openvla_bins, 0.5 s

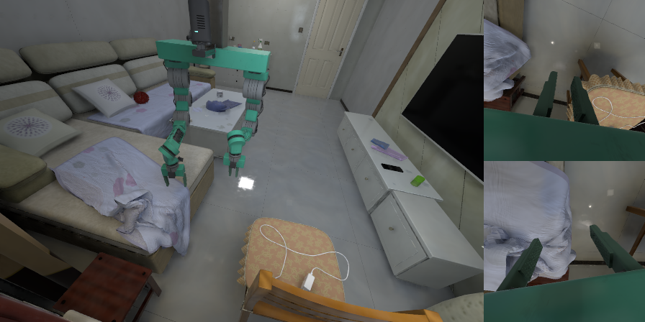R -379 136 1005, -8 78 63, 100 4 8, 89. L -49 85 989, -9 78 62, 98 17 -8, 26. Base. Camera 1334, 9 -78 -63

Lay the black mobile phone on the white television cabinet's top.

128 128 128 128 128 128 219 128 128 128 128 128 128 63 138 75 114
